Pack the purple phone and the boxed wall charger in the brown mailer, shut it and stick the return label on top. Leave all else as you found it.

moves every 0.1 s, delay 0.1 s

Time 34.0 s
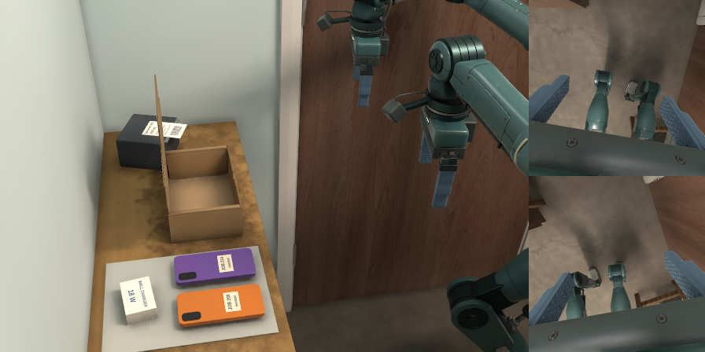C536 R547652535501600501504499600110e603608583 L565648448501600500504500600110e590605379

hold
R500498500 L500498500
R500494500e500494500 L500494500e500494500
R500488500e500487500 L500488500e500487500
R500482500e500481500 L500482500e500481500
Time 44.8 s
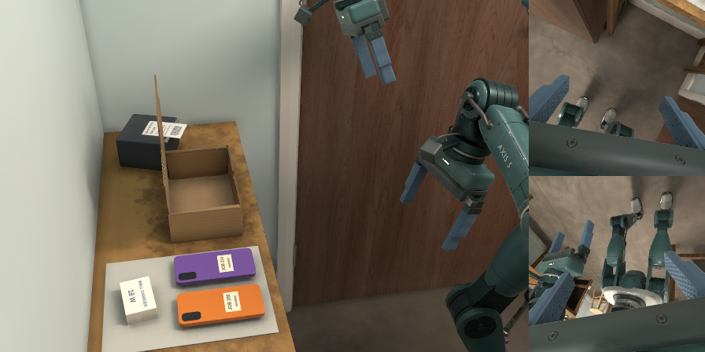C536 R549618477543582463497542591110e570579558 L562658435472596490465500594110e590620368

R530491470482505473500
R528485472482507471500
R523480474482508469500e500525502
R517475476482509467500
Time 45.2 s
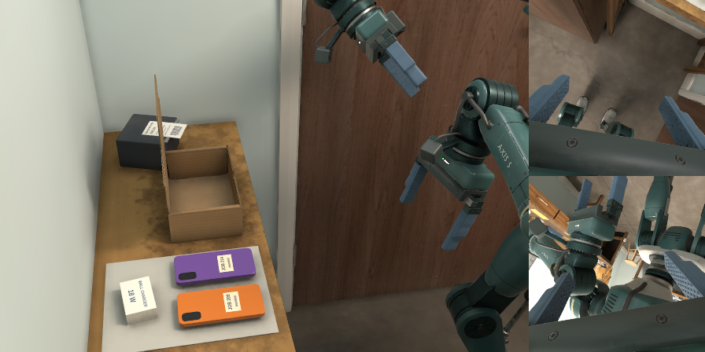C536 R561613464565547440526560576110e569590558 L562658435472596490465500594110e590620368

R508469477483512464500
R496462479484515462500
R482456481487519460500
R469452484491522459500
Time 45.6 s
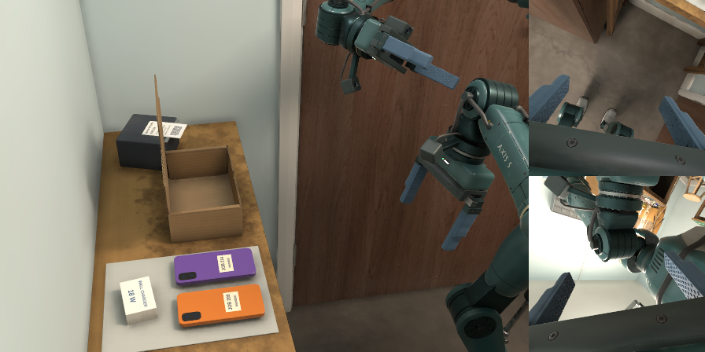C536 R563599454562494422569551551110e571602560 L562658435472596490465500594110e590620368

R460453489494523460500
R456458495497521460500
R455465501498519460500
R456473506499517459500e511509511
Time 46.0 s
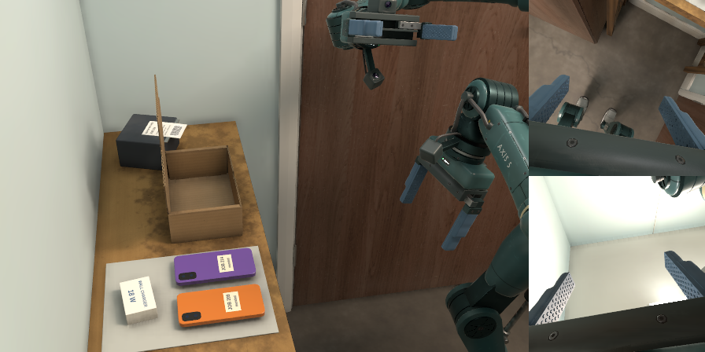C536 R546580450521462410598502521110e575605564 L562658435472596490465500594110e590620368

R457483510499515457500e511511510
R458494513499513456500e511511509
R459505515499511456500e510513507
R461515518498511455500
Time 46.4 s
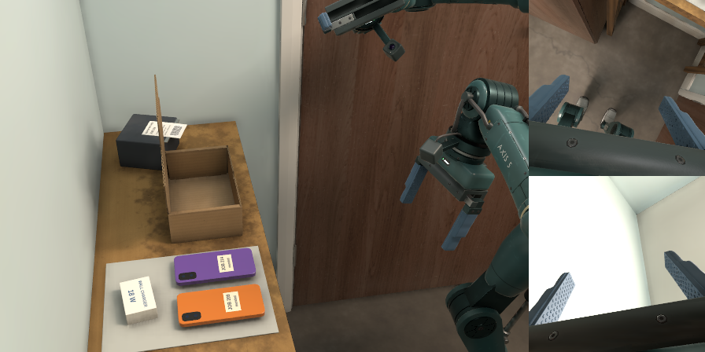C536 R528575455476462411582443502110e579610568 L562658435472596490465500594110e590619368

R463524521497511455500
R466531524495512455500
R471537527494513456500e512523500
R477542530494513456500e512519502
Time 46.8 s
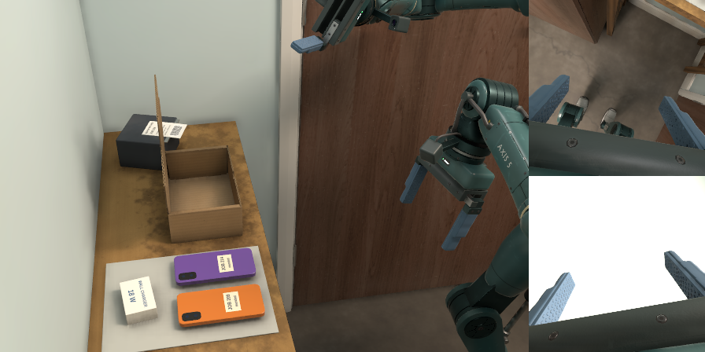C536 R513586464443485419528404498110e584618569 L562658435472596490465500594110e590619368

R483543532493513458500e513517503
R490545533493514459500e513519501
R497545534493515461500e514517501
R503545534494515462500e514516501
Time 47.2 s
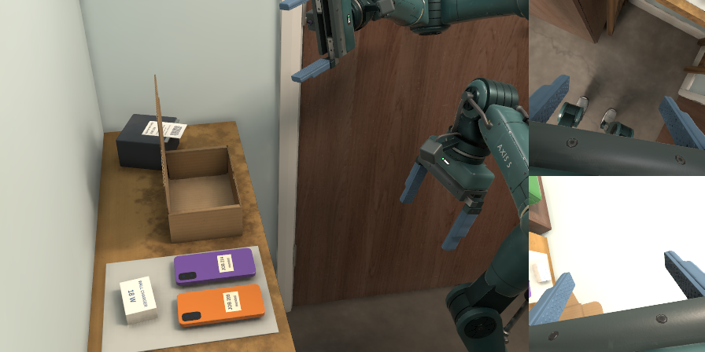C536 R507605479428518433468406509110e590625570 L562658435472596490465500594110e590619368

R508544534494515464500e514514501
R513542533495515466500e514513502
R517539532496515468500e513512502
R519536531497515471500e513511501
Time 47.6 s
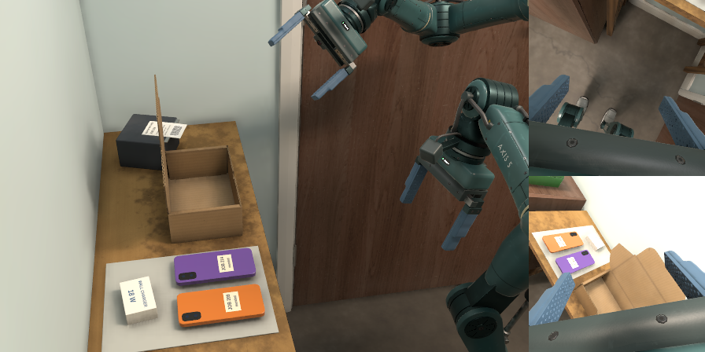C536 R512623493432549446430435529110e596631571 L562658435472596490465500594110e590619368

R521534530498515473500e513510501
R522531529499514475500e512509501
R522529527500513477500e510508501
R521526526500511479500e510508500
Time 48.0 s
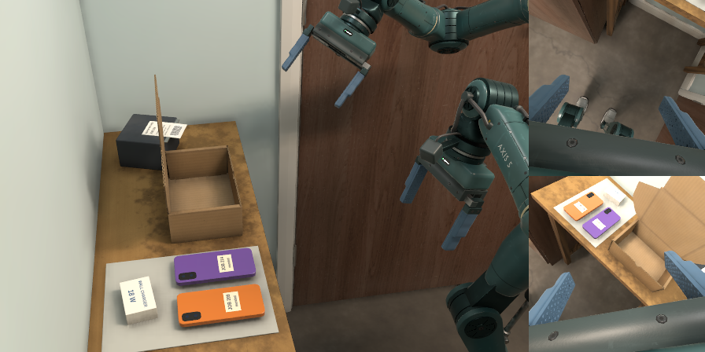C536 R521637506445572457419467548110e602635571 L562658435472596490465500594110e590619368

R520523524501510481500e509507499
R519521521501509483500e508506499
R517518518502507485500e506506499
R515515516502506488500e505505499
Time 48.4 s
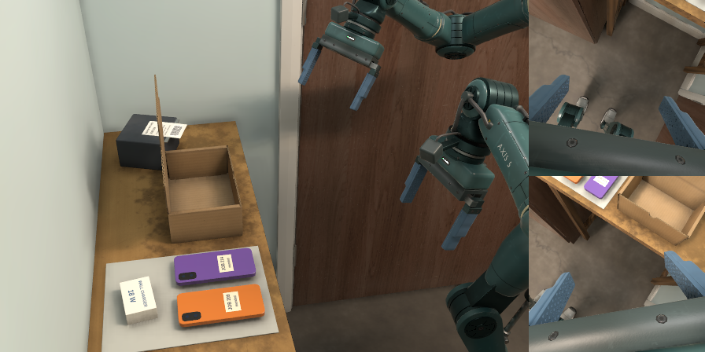C536 R530646516461585464421489560110e606638571 L562658435472596490465500594110e590619368

R513512513501505490500e505504499
R511509510501504492500e504503499
R507506507501503494500e502502499
R504504504
